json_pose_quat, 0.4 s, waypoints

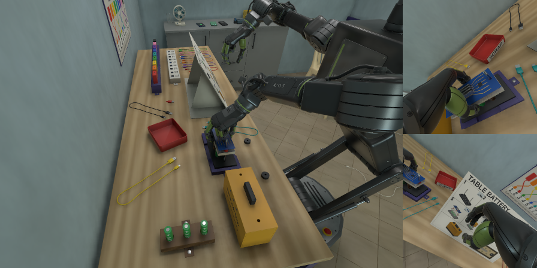R 381 -321 225, 0 3 -100, 100 0 0, 27, tips 15 26 124, 24 67 125, 6 67 125, -10 40 66, -21 39 59. L 510 -1 83, 0 0 -100, -100 -1 0, 52, tips 15 -13 124, 24 -80 125, 6 -81 125, -10 -42 57, -22 -42 51. Base. Camera 671 503 566, -13 -73 -67, -98 18 0
{"right": {"position": [0.381, -0.321, 0.225], "rotation": [0.012, -0.707, -0.707, -0.008], "gripper": 0.027, "thumb": [0.015, 0.026, 0.124], "index": [0.024, 0.067, 0.125], "middle": [0.006, 0.067, 0.125], "ring": [-0.010, 0.040, 0.066], "little": [-0.021, 0.039, 0.059]}, "left": {"position": [0.510, -0.001, 0.083], "rotation": [0.000, 0.711, -0.704, 0.002], "gripper": 0.052, "thumb": [0.015, -0.013, 0.124], "index": [0.024, -0.080, 0.125], "middle": [0.006, -0.081, 0.125], "ring": [-0.010, -0.042, 0.057], "little": [-0.022, -0.042, 0.051]}, "base": [0.000, 0.000, 0.000]}

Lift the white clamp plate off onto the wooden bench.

{"right": {"middle": [0.006, 0.068, 0.125], "little": [-0.021, 0.039, 0.058]}, "left": {"position": [0.510, -0.001, 0.088], "gripper": 0.037, "thumb": [0.017, -0.045, 0.117], "index": [0.023, -0.064, 0.123], "middle": [0.006, -0.063, 0.120], "ring": [-0.011, -0.042, 0.056], "little": [-0.019, -0.038, 0.054]}}
